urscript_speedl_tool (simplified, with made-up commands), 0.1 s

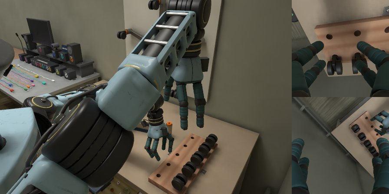R 85 256 429, 0 100 0, -20 0 98, 112, tips 19 -66 131, 19 66 131, -19 66 131, -19 -66 131. L 56 595 641, 15 97 -19, 74 2 68, 52, tips 19 34 131, 19 -34 131, -19 -34 131, -19 34 131. Base. Camera 715, -1 46 89, 100 1 0

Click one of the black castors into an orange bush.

right: speedl(in_tool([0.000, 0.000, 0.000, 0.00, 0.00, 0.00]), a=5)
right: rq_move(0)
right: set_thumb([0.000, 0.000, 0.000])
right: set_index([0.000, 0.000, 0.000])
right: set_middle([0.000, 0.000, 0.000])
right: set_ring([0.000, 0.000, 0.000])
left: speedl(in_tool([-0.190, 0.095, 0.055, -0.03, 0.01, -0.26]), a=5)
left: rq_move(136)
left: set_thumb([0.000, 0.000, 0.000])
left: set_index([0.000, 0.000, 0.000])
left: set_middle([0.000, 0.000, 0.000])
left: set_ring([0.000, 0.000, 0.000])
set_base([0.000, 0.000, 0.00])
